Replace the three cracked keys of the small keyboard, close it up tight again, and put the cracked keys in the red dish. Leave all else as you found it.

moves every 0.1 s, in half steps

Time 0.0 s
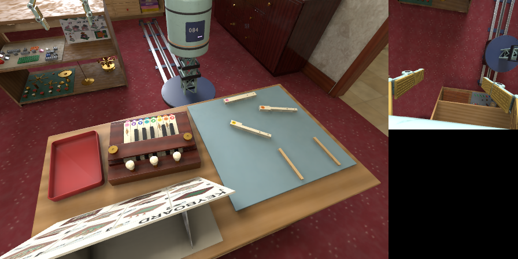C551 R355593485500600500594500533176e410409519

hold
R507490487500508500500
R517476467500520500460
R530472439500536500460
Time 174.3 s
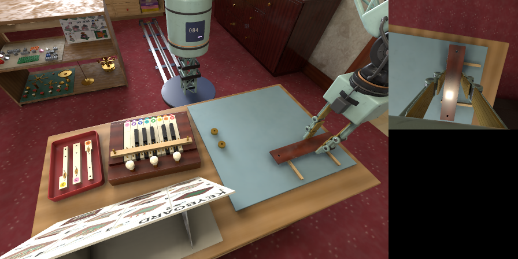C551 R612623345500600499534499406051e566479437

R476408498
R439414497502502500500
R403428494
R376458492504504501500
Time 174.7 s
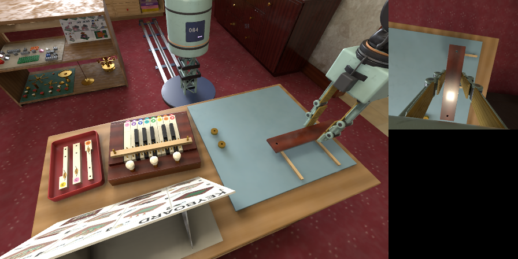C551 R600605344500600498533498406051e558464440

R366482491504504501500
R361500488
R358500489501504502500
R360498490
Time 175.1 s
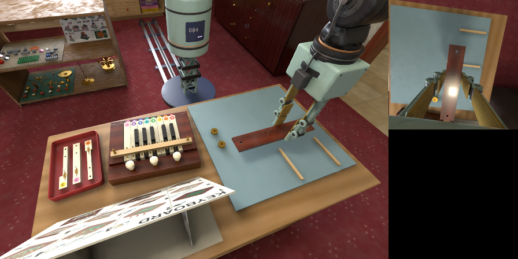C551 R572603342501600499531499405051e540456438

R360498492501504502500
R360500490501504502500
R362500490501504504500
R362498490501504504500
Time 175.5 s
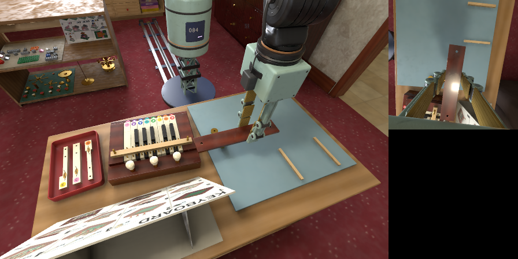C551 R542603340501600500528499404051e523452436

R362500492
R360500490500504502500
R362500490500504502500
R364500491
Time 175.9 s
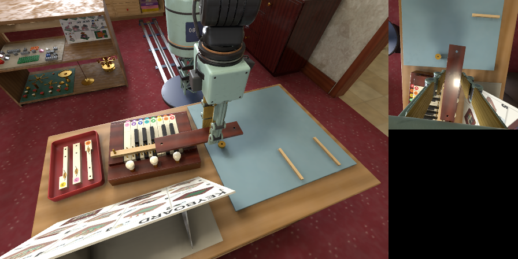C551 R513603338502600500526499403051e506451434

R366502491501504504500
R376502492
R392506494499504504500
R419510494
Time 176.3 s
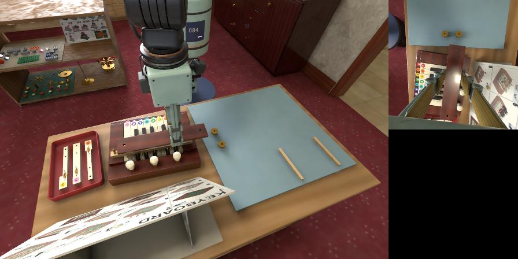C551 R486604336501600500524500403051e490453433

R446514495
R474512498
R494508500
R502506500
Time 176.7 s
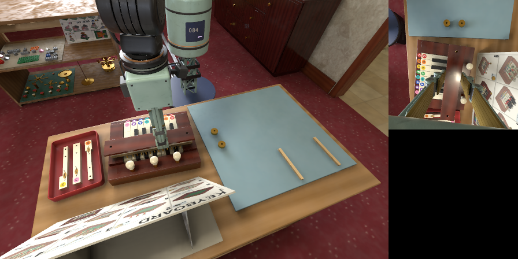C551 R479606335500600500523500403051e486454432

R502506500
R502504500
hold
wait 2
R500502500
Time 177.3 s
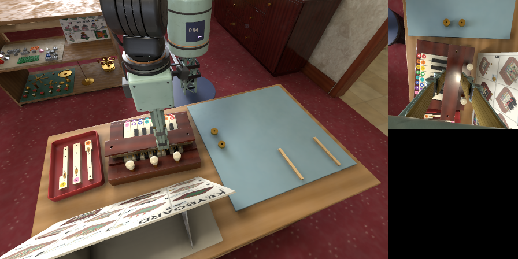C551 R479607335500600500523500403051e487455432

R502506500
R502508500
R500510500
R500510500
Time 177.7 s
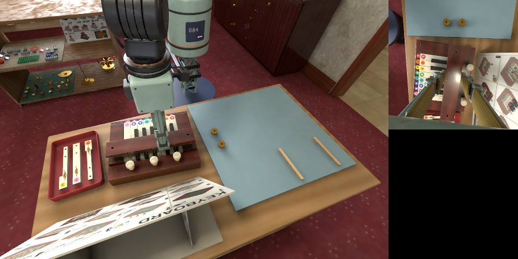C551 R479608335500600500523500403051e487456432

R500512500
R500510500
R500510500
R500508500500498500500
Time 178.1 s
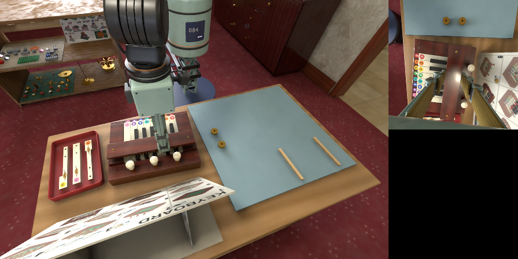C551 R479611335500600500523500403051e487457431

R500504500500496500500
R500502500500500500500
R500502500500506500500
R500504500498504500500
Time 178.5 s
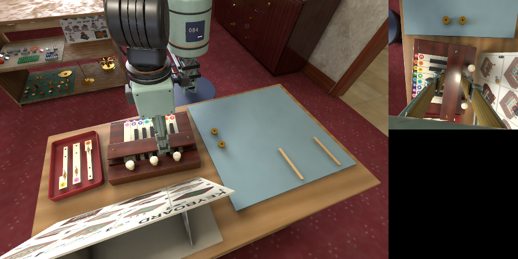C551 R479612335499600500522500403051e487458431

R500504500500496500500
R500504500
R500506500500500500500
R500506500
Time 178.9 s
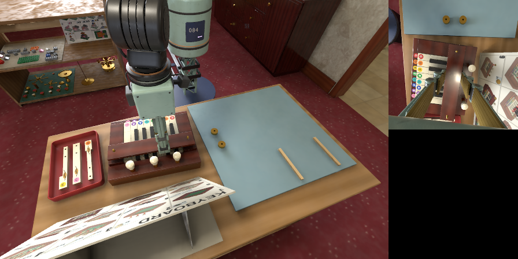C551 R479613335500600500523500403051e487458430

hold
hold
hold
R500500500500502500513
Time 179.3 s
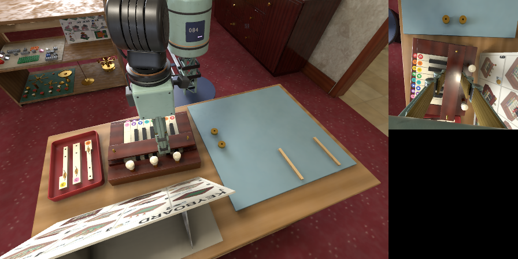C551 R479613335500600500523500403051e487458430

hold
hold
hold
hold
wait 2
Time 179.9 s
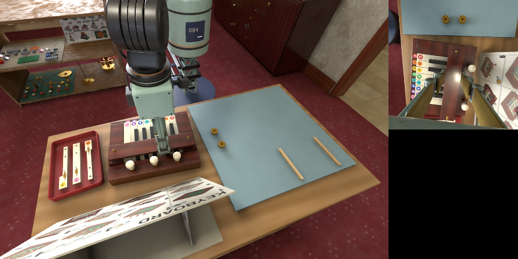C551 R479613335500600500523500403057e486458430

hold
hold
hold
R500486500
R500472500
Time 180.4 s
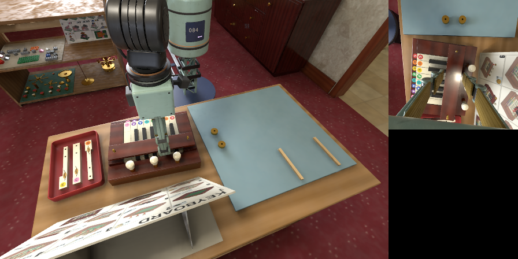C551 R479613335500600500523500403064e487458431

R500460500
R504458501502494500500
R523460506502472500500
R546464507500448500482
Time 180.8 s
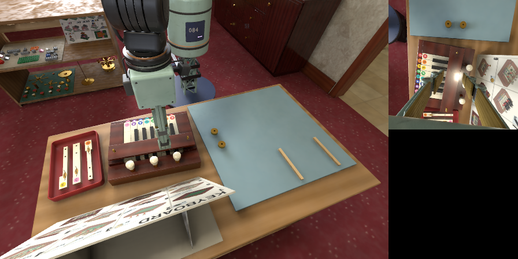C551 R481604336500600500531500405064e488453433

R561474511500432500500
R565486512502426500500
R567496513502424500500
R567498513502424500500
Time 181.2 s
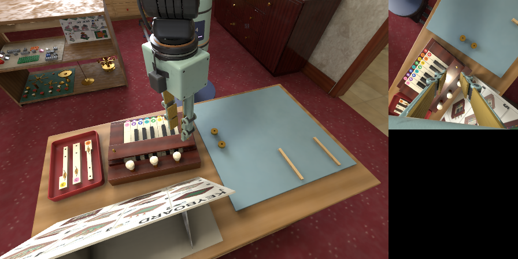C551 R495600338499600499575500434046e496448436

R567498513500424498500
R567500513500424498500
R565502514502424499500
R566506515502424500500
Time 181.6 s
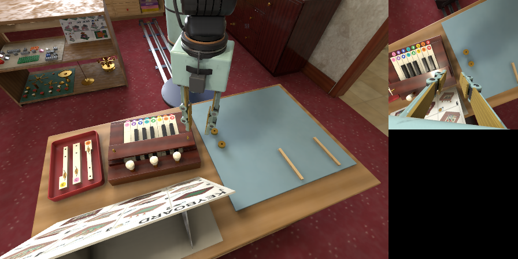C551 R509600341500600500599500485046e504446437

R567514513500424498500
R567522513500426498500
R561538511500428498500
R557556512500434498500
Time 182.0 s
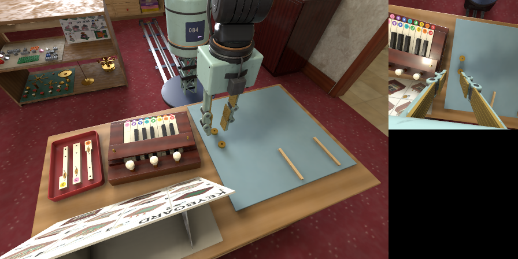C551 R523605344500600500592500540046e513448437

R543566509500452498500
R530568505500468500500
R514564503498484500500
R506552501499494498500
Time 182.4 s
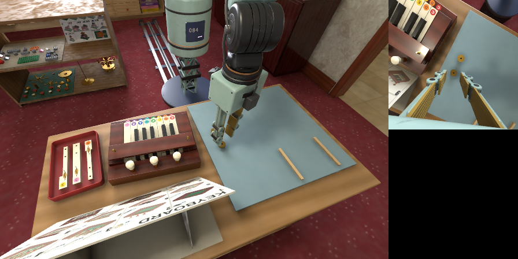C551 R530619345499600501578500563046e518456432

R500528500
hold
hold
R500500500
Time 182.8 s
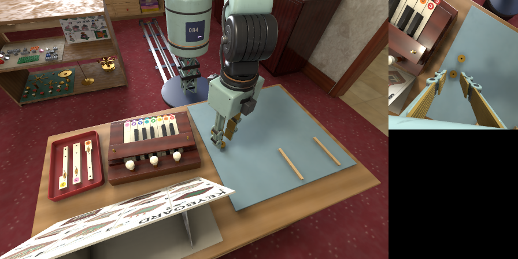C551 R530623345500600500577500564046e517458431

hold
hold
R500514500
R500528500
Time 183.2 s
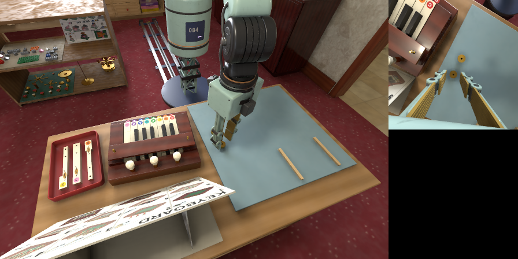C551 R530625345500600500577500563046e517459431

R500534500
R500526500500500500471
R500514500
hold
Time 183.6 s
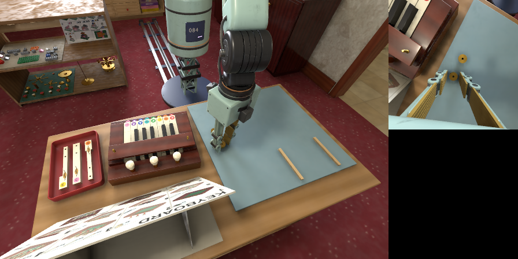C551 R530630345500600500577499563034e518463429

hold
hold
hold
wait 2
R500478500
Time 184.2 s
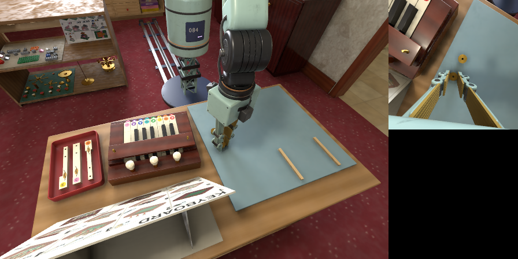C551 R530629345500600500577500563026e518463429

R500454500
R496426499500496500500
R486414497502490500500
R457406491502472500500
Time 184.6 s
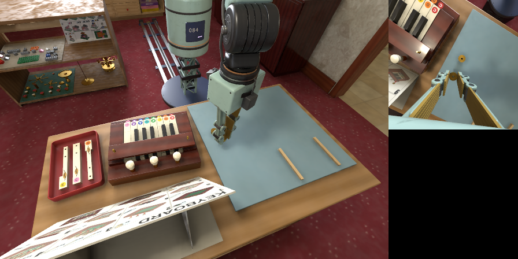C551 R529616345500600499575500566026e516453434

R428414484502454500500
R406444481502440499500
R398474479502432500500
R392494477502428500500
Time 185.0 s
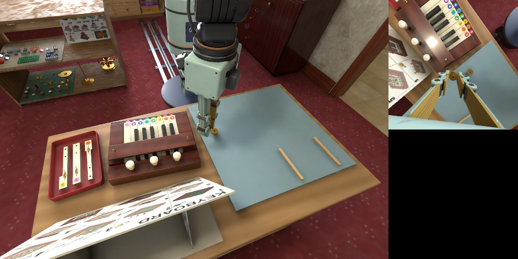C551 R511603341501600500542500591026e505448436

R391498475500430502500
R390500477500430502500
R392500477498430501500
R392502477498430501500
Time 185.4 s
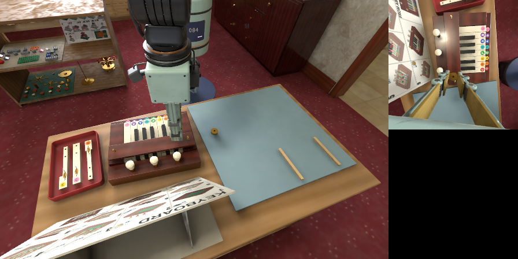C551 R488602336501600501490499599026e491452434

R394502478498430501500
R394500478497430503500
R392500477497430503500
R394502478500430502500
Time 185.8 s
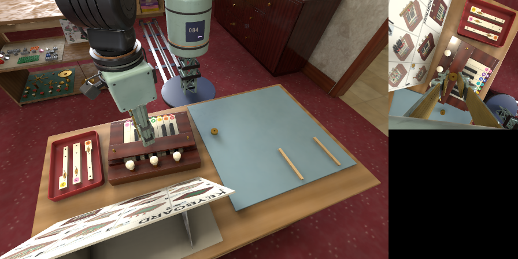C551 R465602331501600501441500581026e478458432

R398504479500432502500
R406508481498438501500
R428512484497452503500
R451514490497468503500
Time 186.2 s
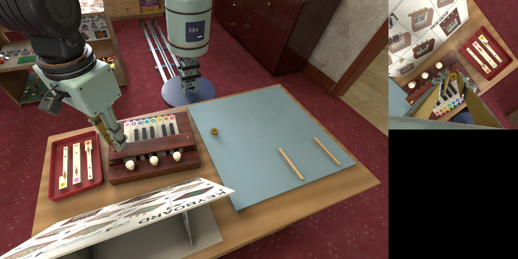C551 R446604327501600501412501547026e467466429

R477514494497484503500
R492508498
R500506500
R502506500
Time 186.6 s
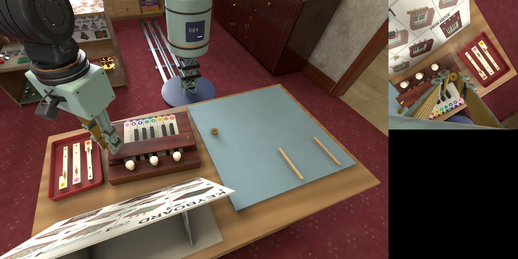C551 R442606327500600500409500541026e465467429

hold
hold
hold
R500502500
R500504500
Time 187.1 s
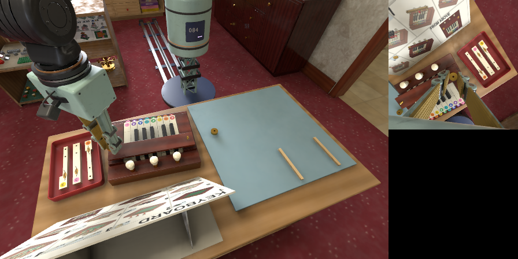C551 R442607327500600500409500541026e465467429

R500506500
R500508500
R500512500
R500512500
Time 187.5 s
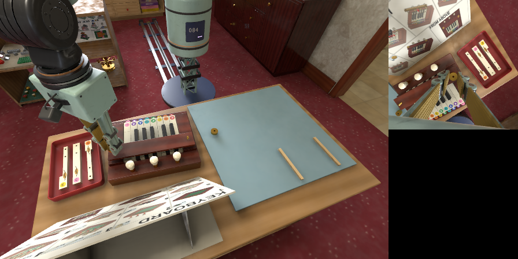C551 R442608327500600500409500541026e465468428

R500512500
R500512500
hold
R500500500
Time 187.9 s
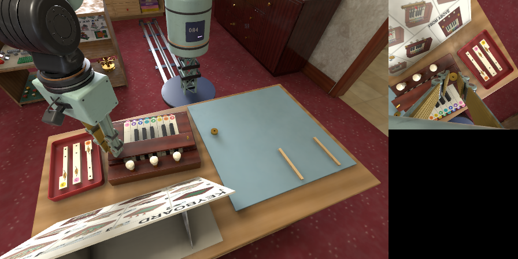C551 R442610327500600500409500541026e465469428

hold
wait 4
R500500500500534500500
R500500500500570500500
R500500500500584500500
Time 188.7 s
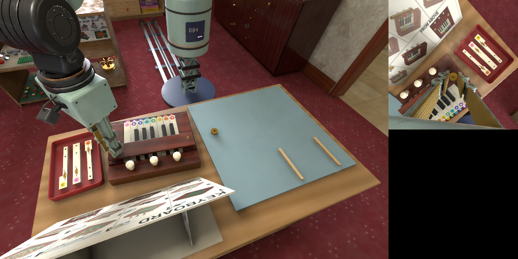C551 R442610327500600500422500562026e465469428

R500500500500584500500
R500500500500582500500
R500500500500582500500
R500500500500584500500
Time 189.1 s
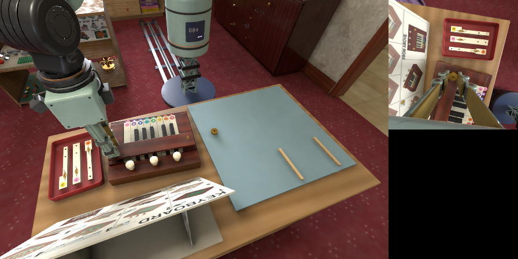C551 R442610327500600500473500596026e465470428

R500500500500584500500
R500500500500582500500
R500500500500582500500
R500500500500582500500
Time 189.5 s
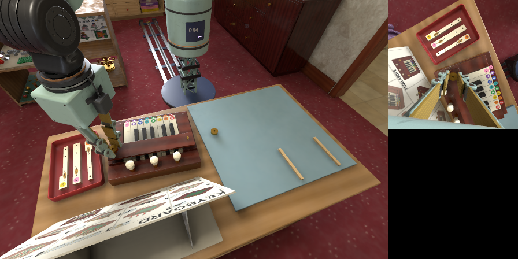C551 R442610327500600500534500594026e465470428

R500500500500582500500
R500500500500580500500
R500500500500580500500
R500500500500580500500
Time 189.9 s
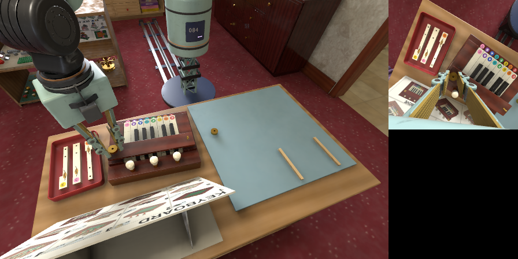C551 R442610327500600500581500558026e465470428

R500500500500580500500
R500500500500580500500
R500500500500582500500
R500500500500582500500
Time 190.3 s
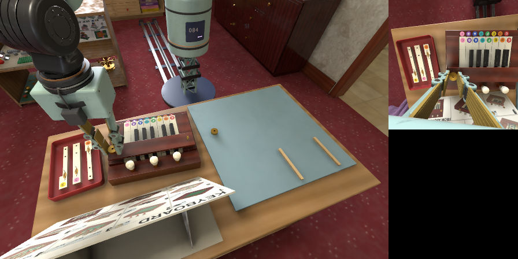C551 R442610327500600500600500509026e465470428

R500500500500580500500
R500500500500580500500
R500500500500580500500
R500500500500580500500
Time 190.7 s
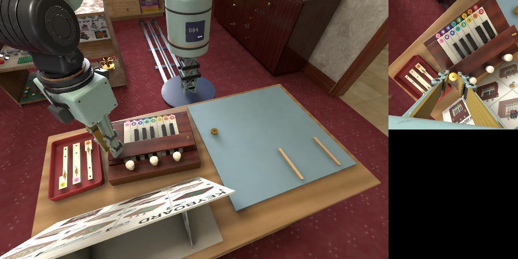C551 R442610327500600500583500444026e465470428

R500500500500580500500
R500500500500580500500
R500500500500582500500
R500500500500580500500
